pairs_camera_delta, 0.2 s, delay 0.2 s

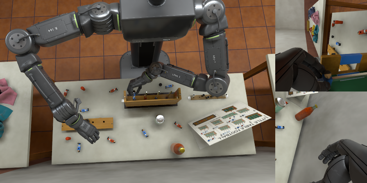R -219 193 939, -15 50 85, 90 43 -10, 50, tips 13 8 105, 17 71 106, 3 70 106, -10 71 102, -23 73 91. L -21 9 1125, -15 82 55, 99 12 9, 10, tips 12 -26 104, 18 -48 106, 4 -50 105, -10 -43 102, -24 -45 92. Base. Camera 1946, 0 -21 -98

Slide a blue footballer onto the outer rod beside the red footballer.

R: position x=+0 y=+0 z=+0 grip=-1 thumb thumb_x=+0 thumb_y=+0 thumb_z=+0 index index_x=+0 index_y=+0 index_z=+0 middle middle_x=+0 middle_y=+0 middle_z=+0 ring ring_x=+0 ring_y=+0 ring_z=+0 little little_x=+0 little_y=+0 little_z=+0 | L: position x=+0 y=+15 z=+70 rotation rx=-5.7 ry=-1.6 rz=+1.1 grip=-10 thumb thumb_x=+1 thumb_y=-11 thumb_z=-3 index index_x=-1 index_y=+6 index_z=-2 middle middle_x=+0 middle_y=+1 middle_z=+0 ring ring_x=+0 ring_y=+1 ring_z=-1 | base forward=+0 left=+0 turn_left=+0.0
